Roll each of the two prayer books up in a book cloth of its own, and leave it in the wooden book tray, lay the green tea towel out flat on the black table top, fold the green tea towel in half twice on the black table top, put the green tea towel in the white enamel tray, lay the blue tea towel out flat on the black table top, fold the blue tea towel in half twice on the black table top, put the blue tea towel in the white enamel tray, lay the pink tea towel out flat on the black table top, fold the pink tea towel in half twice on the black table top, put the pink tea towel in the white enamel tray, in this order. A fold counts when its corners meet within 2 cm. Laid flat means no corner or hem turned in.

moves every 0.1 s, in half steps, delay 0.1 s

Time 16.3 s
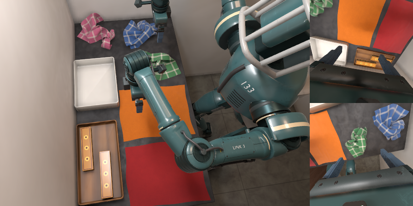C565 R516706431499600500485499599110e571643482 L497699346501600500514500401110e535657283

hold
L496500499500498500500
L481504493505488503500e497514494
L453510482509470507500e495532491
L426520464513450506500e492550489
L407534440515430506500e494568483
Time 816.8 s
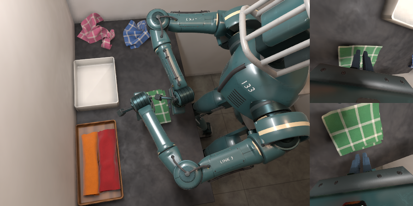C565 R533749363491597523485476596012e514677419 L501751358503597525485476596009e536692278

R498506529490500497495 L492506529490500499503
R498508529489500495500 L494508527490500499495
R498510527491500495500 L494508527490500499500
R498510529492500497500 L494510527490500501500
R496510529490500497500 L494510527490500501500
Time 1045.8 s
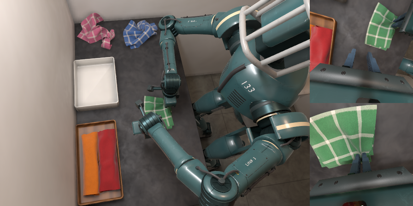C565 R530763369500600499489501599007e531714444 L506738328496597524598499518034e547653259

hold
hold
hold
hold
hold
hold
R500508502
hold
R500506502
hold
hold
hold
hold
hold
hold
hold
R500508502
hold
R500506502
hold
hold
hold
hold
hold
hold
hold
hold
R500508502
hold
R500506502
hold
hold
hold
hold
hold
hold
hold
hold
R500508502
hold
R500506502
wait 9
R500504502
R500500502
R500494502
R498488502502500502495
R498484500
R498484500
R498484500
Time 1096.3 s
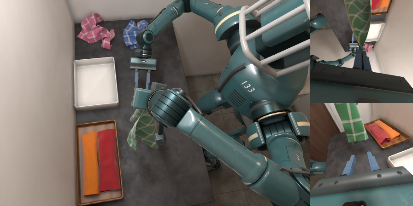C565 R500729370495545411400500506035e552704475 L504654324482583552403476504002e577621256

hold
hold
hold
hold
hold
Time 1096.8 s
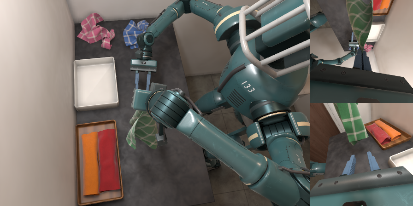C565 R500729369495545411400500506035e552704475 L504654324482583553403477503002e577621256

hold
hold
hold
hold
hold
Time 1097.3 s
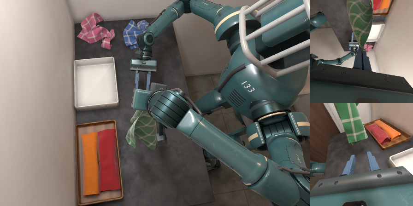C565 R500729369495545411400500506035e552704475 L504654324482583553403477503002e577621256

hold
hold
hold
hold
hold
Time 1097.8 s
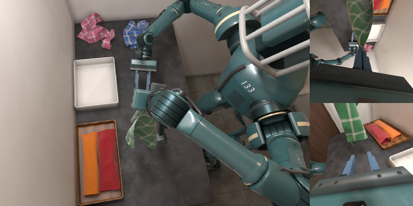C565 R500729369495545411400500506035e552704475 L504654324482583553403477503002e577621256

hold
hold
hold
hold
hold
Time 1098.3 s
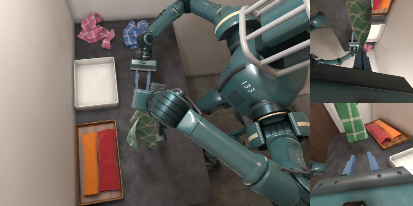C565 R500729369495545411400500506035e552704475 L504654324482583553403477503002e577621256

hold
hold
R502500498500502502500 L502500500500498498500
R503498494499506504500 L502500502501494496500
R503500494499508506500e503490506 L502498502501492496500
R503500492499508508500 L502498502501492496500e499504496
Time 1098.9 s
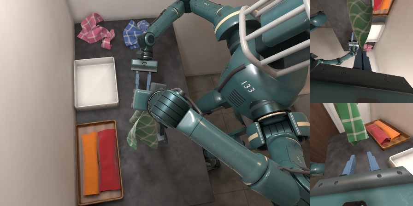C565 R500729368491544411400498509035e552703475 L504654324482583552402479500002e577620256

R505500489499508508500 L504498501503492494500
R507500489499508508500 L504500499503490492500
R507500489499510510500 L504498501503488494500
R507498489497510510500 L505498503501488494500
R506498487497510510500 L504498501503488492500
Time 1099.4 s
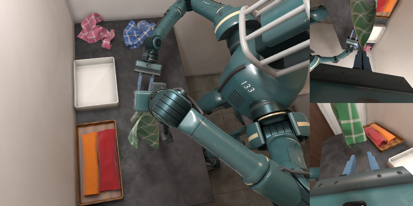C565 R502729365479542412402489518035e554702477 L505654325482583552402485489002e578620256

R508500485499512510500 L504498501503486492500e499502496
R508500485499512510500 L504498501503486492500
R510498484497510510497 L506498501503486492500e499504496
R510498483498510512500 L506498501503486490500
R510498483498510512500e509530491 L504500501503486490500
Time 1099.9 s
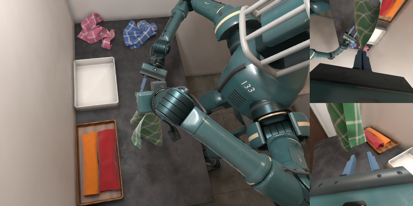C565 R504729362467538414406480527032e555705476 L507653325482583552403493477002e578621255

R508498483498512512500e513538488 L504498501503486492500
R508496483498512512500 L506498503503486492500
R506498485498512512500 L506498503505486491500
R506498487498512512500 L504498501505486491500
R506498485497512510500 L504498501503486492500
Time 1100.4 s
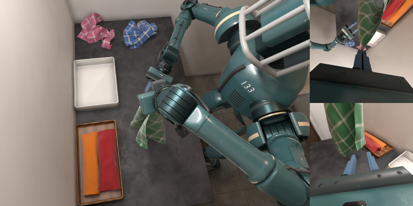C565 R506728357454532417412471538032e560718471 L508653326482583553406503465002e580620256

R506498485499512510500 L504498501501486492500
R506498487500512512500 L504498501503488492500
R506498487497510510500 L504498501503490494500
R505500489497510510500 L504500501503490494500
R505500489499510510500 L504500501501490494500
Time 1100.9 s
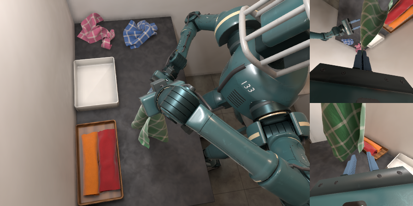C565 R508728353442524423421462548032e567730464 L509652326482583553412511453002e581618256

R505498491499508508500 L502500502501492494500
R505498491499508508500 L502498502501492496500
R503500494499508506500 L502498500501494496500
R503500495499506506500 L502498500502496498500
L500500500
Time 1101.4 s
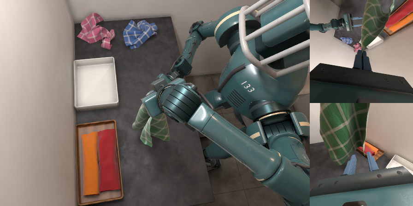C565 R509728351435520427427458554032e574737458 L510652326483583553416515448002e582618257

R500500500
hold
hold
hold
hold
hold
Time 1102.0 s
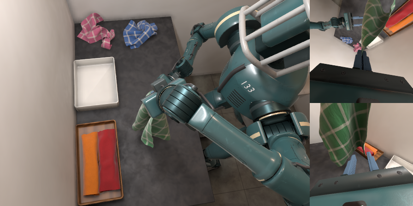C565 R509728351434519427428457554032e574738458 L510652326482583553416515448002e582618257

hold
hold
hold
hold
hold
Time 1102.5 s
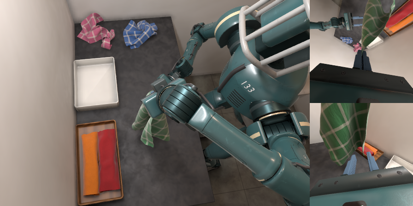C565 R509728351434519427428457554032e574738458 L510652326482583553416515448002e582618257

hold
R497502496500500500497
R493504491
R490504487
R488504487
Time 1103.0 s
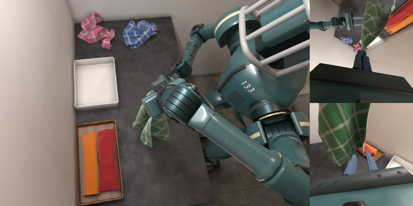C565 R507729349434519427428457554029e573739456 L510652326482583553416515448002e582618257

R488506487
R488506486
R486506484
R486506484500500500497
R488506487500500500497
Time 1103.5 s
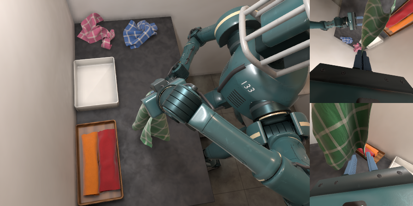C565 R504730346434519427428457554029e570740452 L510652326482583553416515448002e582618257

R490506489
R493504493
R495502495
hold
hold
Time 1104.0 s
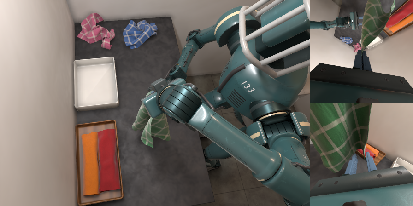C565 R502731344434519427428457554026e568741449 L510652326482583553416515448002e582618257

R500500500500500500495
hold
R500500500500500500491
hold
R500500500500500500494
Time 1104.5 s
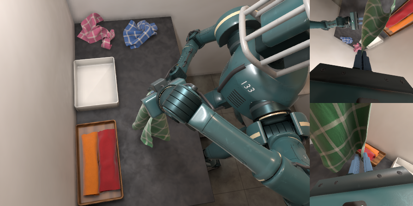C565 R502731344434519427428457554012e568741449 L510652326482583553416515448002e582618257

hold
R500500500500500500495
hold
hold
hold
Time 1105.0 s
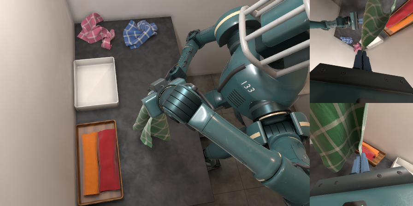C565 R502731344434519427428457554002e568741449 L510652326482583553416515448002e582618257

hold
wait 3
R501498504504500497500 L502500500
R501496508507500495500 L504500499498500498500
R503496510509498495500 L506500499498502498500
R506496511509498495500 L508500499
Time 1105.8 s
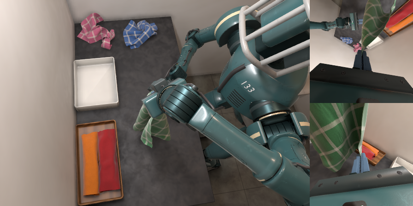C565 R502730345435524428426457552002e566739451 L511652326483584552416515448002e582618257

R506494513509498493500 L508500497500502500500
R506492515511496492500 L508500497500504500500
R506494517511496492500 L510502497498504500500
R507492519511496492500 L510502497498504498500
R509490519511496492500 L512500496498504498500
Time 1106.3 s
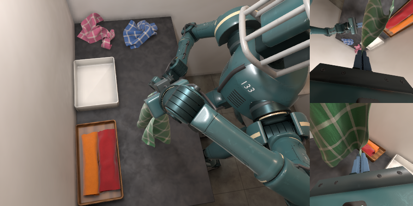C565 R504728350439535429422457546002e560733456 L513653326485584552414515451002e583618256

R509490521513496490500 L512502496
R509490523513496490500 L512502498498504500500
R509488523513496490500 L514502498498506498500
R509488525513496490500 L514504498498506498500
R511488525513496490500 L514504496498506498500
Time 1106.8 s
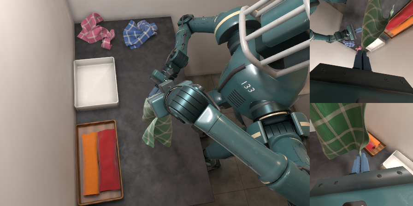C565 R507725356445548432417460538002e554724462 L516653325488585551412515454002e584618255

R511486525515494490500 L514504496
R512486527515494490500 L516504498498504500500
R512486527513494490500 L516506498498506498500
R512484527513494490500 L516506498498508498500
R512484529514494488500 L516508498498506498500e496512486
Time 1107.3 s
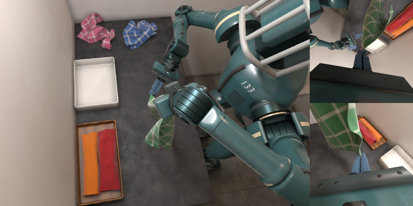C565 R510721363454562436411463528002e549715467 L521655324492586550410515459002e586619253

R514484528514494488500 L516508498498506498500e496514484
R514484528514494488500 L518510498498508498500
R514484528514494488500 L518510498498508498500
R514484528513494488500 L518510500498506498500
R514484528513494488500 L518512500498506498500
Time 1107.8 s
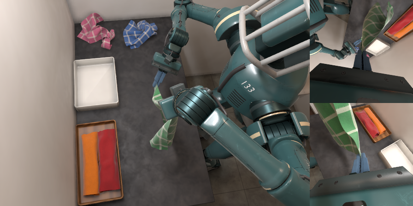C565 R514717370464573442407469520002e546706470 L525657324496587548408515464002e585621250

R514484530514492488500 L518514500498508498500
R514484528514492488500 L518514500498508498500
R516484528513494488500 L516514500498508498500
R516484528513494488500 L518516502498508498500
R516486528513492488500 L518518502498508498500
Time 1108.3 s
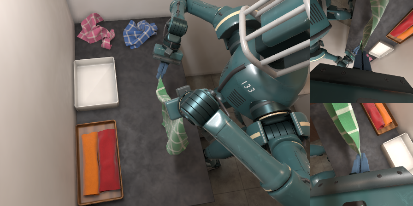C565 R518713378476583450403478511002e545699472 L530661324500588547406516470002e586623249

R516486528513492488500 L518518502498508498500
R516486528512492486500 L516518502500506498500
R516486528512492486500 L517520504500506498500
R516486528513494488500 L519522504498508498500
R516486526511494488500 L519522503498508498500
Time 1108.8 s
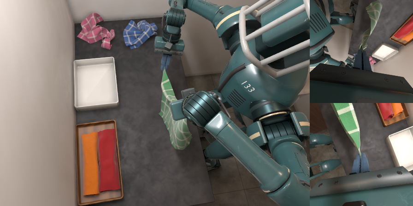C565 R523708386490591460401490501002e544695472 L535667325505589545404517477002e586624247

R516488526511492488500 L517522504500508498500
R516488526511492488500 L517524504500508498500
R517490524511494488500 L517524504498508498500
R517490524511494488500 L517524504498508498500
R515490524511494488500e499482504 L517524506498508498500
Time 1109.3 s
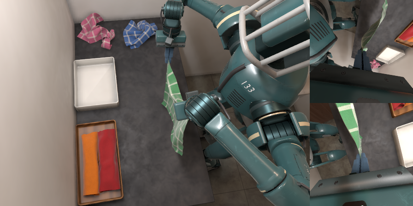C565 R528705393502595468400501494002e543692473 L540673326510590543403518484002e585626246

R515488522509492489500e501478506 L515524506500506498500
R517490522509492489500e503478508 L515526506500506498500
R515492522509494489500e503482506 L515526504500506498500
R515492520507496489500e505482505 L515526506500508498500
R515490518507496489500e503482504 L515524506500508498500
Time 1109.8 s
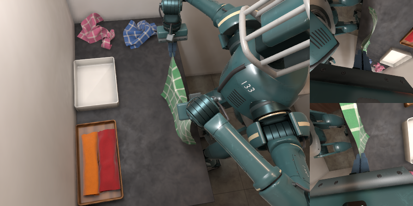C565 R532702399514596476401512489002e544686475 L544680327514589542403520490002e584627246

R515492518507494491500e503484504 L515524506498506498500
R514492516507494491500e503486506 L513526506498506500500
R514492516507496491500e505484507 L513524508500506500500
R512492516505496493500e507486507 L513524506500506498500
R512494514503496495500e509488509 L513522506500506498500
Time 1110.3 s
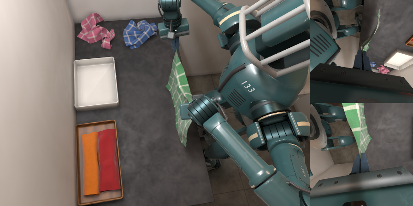C565 R535700403522596482403520486002e545682476 L548686329517590541402521495002e582628246

R512494514e514486510 L511522507500504498500
R514494512502500498500 L511520507500504498500
R512494511502500498500 L509520507500504498500
R510494511501498496500 L509520507500506500500
R510494511 L509518505
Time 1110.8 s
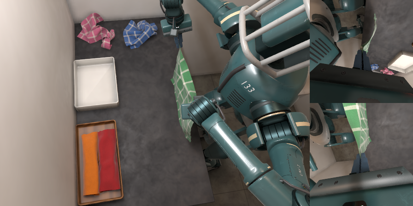C565 R539699407525596485404523484002e548680479 L551692331520589540403522500002e579629247

R509496509 L507516505500504500500
R507496507502498498500 L507514505500504498500
R507496507 L507512505
R507498505502500498500 L507512505500502500500
R507498505502500498500 L505510503500502500500
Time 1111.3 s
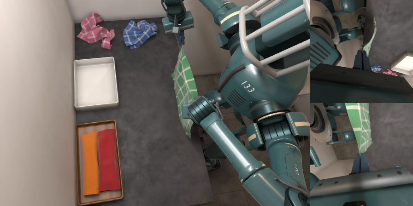C565 R541698409526595486404524484002e549679480 L553696332522589539403523502002e577629248

R505498505502498498500 L503508504500502498500
hold
hold
hold
hold
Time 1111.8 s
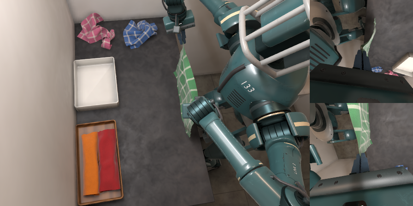C565 R542697410528595487405525483002e550679480 L553697333523589539403524503002e576629248

L500500500
hold
R500500502 L502500498
L501500496
R499500504 L499500496
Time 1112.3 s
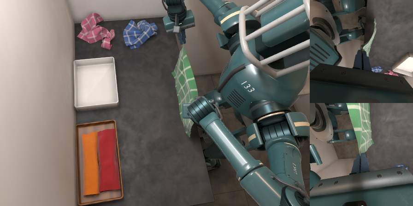C565 R542697410528595487405525483002e550679480 L553697333523589539403524503002e577629248

R499500506 L499500496
L501500494
R501500504
L501500496
R498500502
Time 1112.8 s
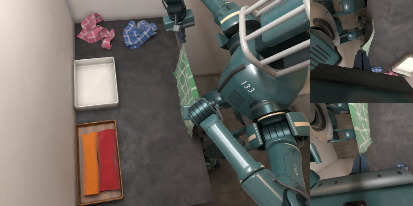C565 R541697411528595487405525483002e551679481 L553697331523589539403524503002e577630247

hold
hold
hold
hold
hold
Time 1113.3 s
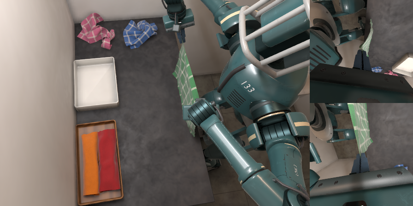C565 R541697411528595487405525483002e551679481 L554697331523589539403524503002e578630247

hold
hold
hold
hold
hold
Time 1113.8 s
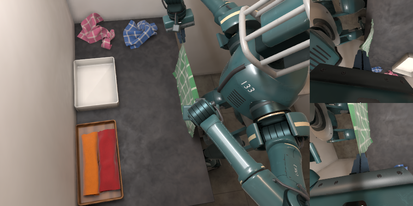C565 R541697411528595487405525483002e551679481 L554697331523589539403524503002e578630247

hold
hold
hold
hold
hold
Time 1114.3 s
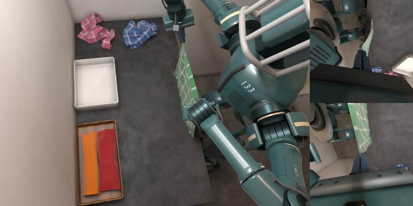C565 R541697411528595487405525483002e551679481 L554697331523589539403524503002e578630247

R504502501500500498500 L504504501
R508506501 L508510501
R510510501500500498500 L512514502
R512512502501500496500 L512514502
R512514502 L512516502500502500500
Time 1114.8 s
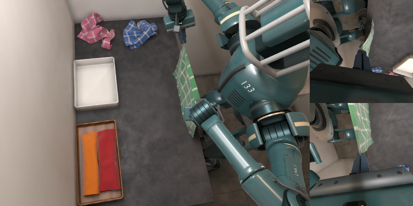C565 R543699412529595487405527483002e553679481 L556700332523589539403524503002e577630247

R512514502499500496500 L512518502
R510514503 L510520503
R506516501 L508520501e498496502
R500518500 L502520500
R496518499 L496518501
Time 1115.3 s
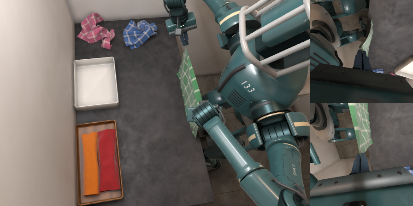C565 R545703412531594487406529483002e555680483 L558705332523589539403524504002e576630247

R490518499 L490520499502498500500
R486520498 L486520498
R481522496 L481520496500498500500
R479522497 L479522497500498500500
R480522499 L477522497
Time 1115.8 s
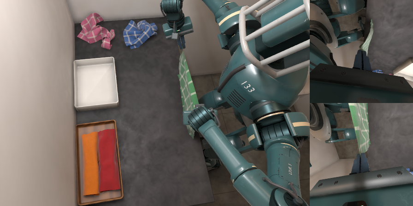C565 R541709411531594487406529483002e554682482 L554711332523589540403524503002e572632248

R479522497 L479522497500496500500
R479524497 L477524497502494498500
R477526497 L477524497502494498500
R475526497502500500500 L475526495502494498500
R473526496 L473526496502494498500
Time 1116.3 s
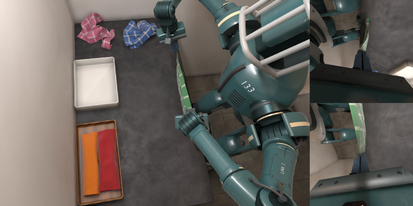C565 R536715411531594487406529483002e552685481 L549717331522588542403525499002e568636248

R471528496 L473528496504492497500
R471528496 L471528496504490497500
R469528496500500500500 L469528494503488495500
R467530496 L467528494503488495500
R467530494 L467530494505488495500
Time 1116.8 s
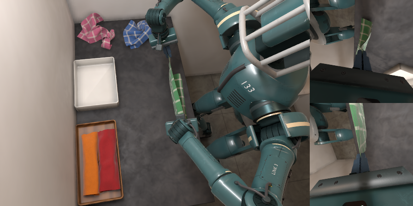C565 R528723409532594488406530484002e548689478 L541724330521586547405529491002e563642248

R467530494502500500500 L467530494505488493500
R467530494 L467530494503486494500e483532496
R467528496 L465528495503486494500e485540492
R467528496 L467528494503488494500e485542494
R467530494502498500500 L467528494503488494500e486532500
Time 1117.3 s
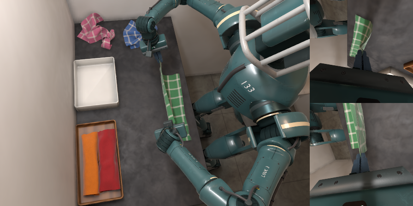C565 R518731408532594488406530484002e544693473 L531732328521583553408535481002e559652246

R469528494 L467528494503488494500
R469526496 L469526494501488494500
R469528496 L471526494501488494500
R471528496 L469528496501488494500
R469528496502500502500 L469528494501488494500
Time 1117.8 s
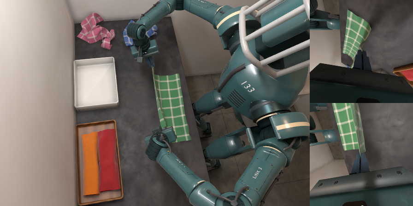C565 R510738407533594489406531483002e540697468 L523740327520580556413541472002e555658248

R467528496 L469528494499488494500
R467530496 L469528494499486494500
R469530496 L467528494499486494500
R469528494502500502500 L467528494501486494500
R469528496 L469528494501486494500
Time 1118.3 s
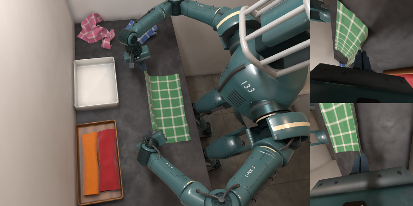C565 R500747405532594490406531484002e536700463 L513748325517579559420547461002e551664250

R469526496 L471526494499488494500
R471526496502500502500 L471524494499488494500
R473524496e485500482 L473522496499488494500
R473522496 L475522495499488494500
R475518497500500502500 L477518497499488496500
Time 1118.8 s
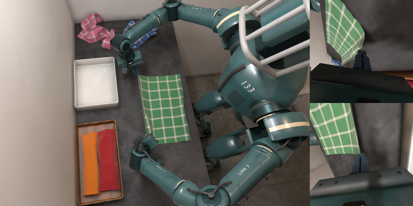C565 R493753404532594492406530484002e532701457 L506754324515578561428551453002e548670253

R479516497 L479518497497490496500
R482514498502500502500 L479514497497492496500
R482514498502498502500 L481514496497492496500
R481514496 L484512498496492499500
R483512496502500502500 L484512498496492499500
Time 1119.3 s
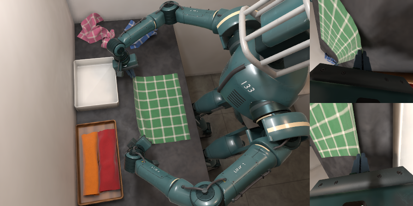C565 R487758403531595493406529484002e530703453 L500759323513579560434552445002e545673256

R486512498 L484510498496494499500
R488510500500500502500 L488510498496494499500
R490508499500500502500 L490506497496496499500
R492506499500500502500 L492504497498496498500
hold
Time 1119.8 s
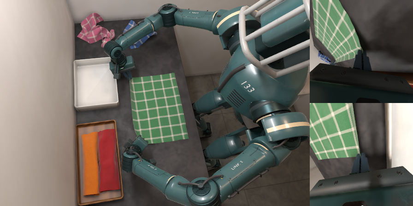C565 R484761403529595494405528485002e528703450 L497761322511581558437551441002e544673258

L500502500
hold
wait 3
R500500500500500500510 L500500500500500500505
R500500500500500500506 L498500500
R498498500500500500508 L498500498500500500508
